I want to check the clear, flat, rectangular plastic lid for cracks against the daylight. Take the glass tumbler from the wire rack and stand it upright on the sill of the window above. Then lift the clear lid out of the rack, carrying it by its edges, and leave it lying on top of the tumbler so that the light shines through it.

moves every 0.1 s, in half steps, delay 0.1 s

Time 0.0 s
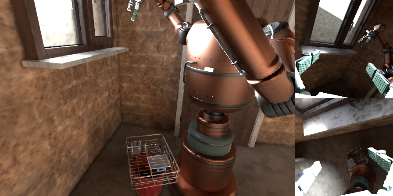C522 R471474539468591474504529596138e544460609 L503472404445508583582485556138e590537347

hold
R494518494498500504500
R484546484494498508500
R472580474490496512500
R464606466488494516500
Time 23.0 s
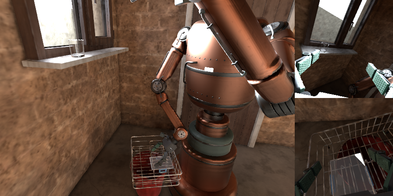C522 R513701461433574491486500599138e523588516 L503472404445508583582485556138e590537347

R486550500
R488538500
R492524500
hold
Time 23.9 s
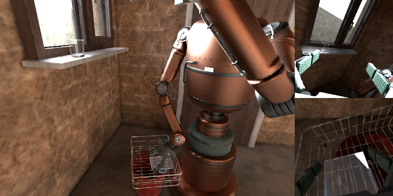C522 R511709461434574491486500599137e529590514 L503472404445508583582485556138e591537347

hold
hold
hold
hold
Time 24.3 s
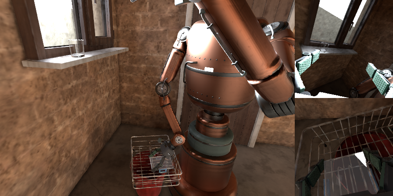C522 R511709461434574491486500599115e529590514 L503472404445508583582485556138e591537347

R502494500
R500472500500500500495e468486506
R500440500e442474514
R494406500
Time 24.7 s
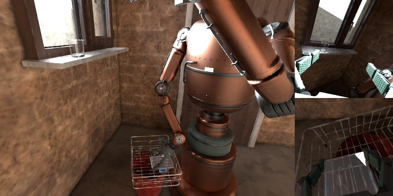C522 R511705461434575490486500599115e524588515 L503472404445508583582485556138e590537347

R490380502
R474366504
R456362510500502502500e402436540
R432370516500504502500e404428540
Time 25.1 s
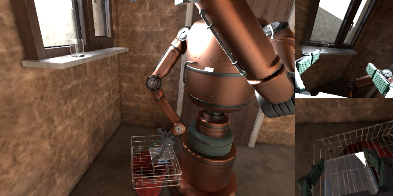C522 R508684462435575491486500599115e508579521 L503472404445508583582485556138e591537347

R414380520e408420542
R402390522500504502500
R394394524
R392396524500504502500
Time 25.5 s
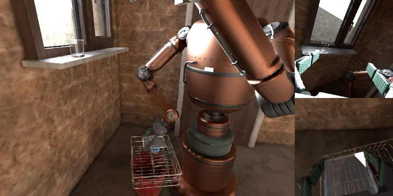C522 R493664465434575492488500599115e493565529 L503472404445508583582485556138e591537347

R392396524
R394396524500504500500
R396396526500504500500e446400550
R396396526500504500500e452396548
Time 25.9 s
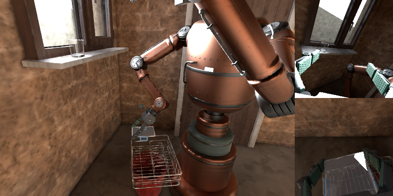C522 R474647469434575493489500599115e482549539 L503472404445508583582485556138e591537347

R398396526500504500500
R400392524500504500500
R402388522500504500500
R408386522500504502500
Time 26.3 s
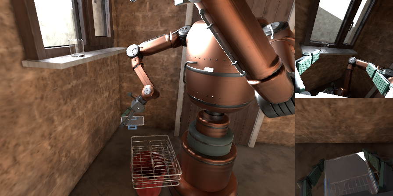C522 R457628473434575494491500600115e476531548 L503472404445508583582485556138e590537347

R412382520500504502500
R420378520
R424372518500504500500e498400538
R432368516500504500500e502400536
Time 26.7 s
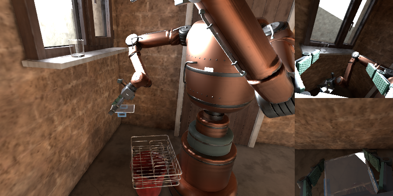C522 R442608477433574495493500600115e474514556 L503472404445508583582485556138e591537347

R436366514500506500500e506404534
R444364512502506500500e510412532
R452360510502506500500e512416526
R460356508500506500500e514420522
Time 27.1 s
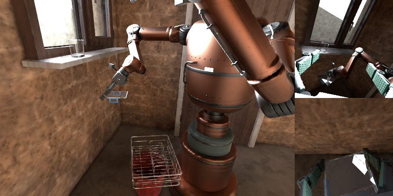C522 R432584479434575498496500600115e476498562 L503472404445508583582485556138e591537347

R466356506500506500500e516422524
R472354506500506500500e520424520
R478352504500506500500
R484352502500508500500
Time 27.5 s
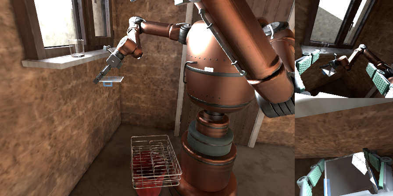C522 R427559480434575499500500600115e479485566 L503472404445508583582485556138e590537347

R488350502
R492350500502508500500
R494350500
R494352498500506500500
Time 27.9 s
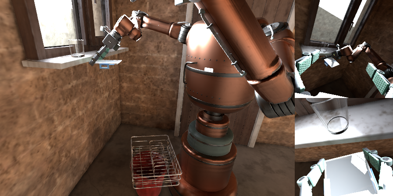C522 R425533480434575502504500600115e482475567 L503472404445508583582485556138e590537346

R490354500500506500500e512448488
R476356502500506500500e510450484
R456366504500506502500e506456478
R426392506
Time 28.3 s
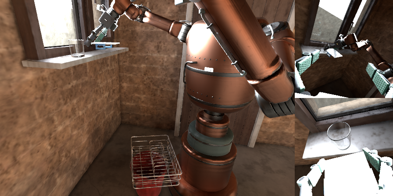C522 R421509480434575504507500600115e484467565 L503472404445508583582485556138e590537347

R396422508
R376456512500502500500
R368480512
R378506512
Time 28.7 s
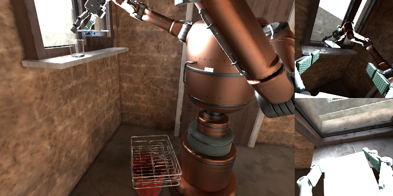C522 R402498482435576506508500600115e482466558 L503472404445508583582485556138e590537346

R392526510
R416540510
R440542508
R466532504
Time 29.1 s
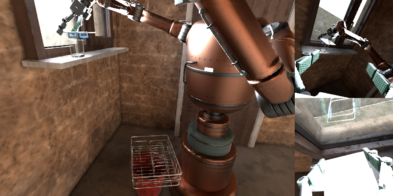C522 R386503483434575506509500600115e478469553 L503472404445508583582485556138e590537346

hold
hold
hold
hold
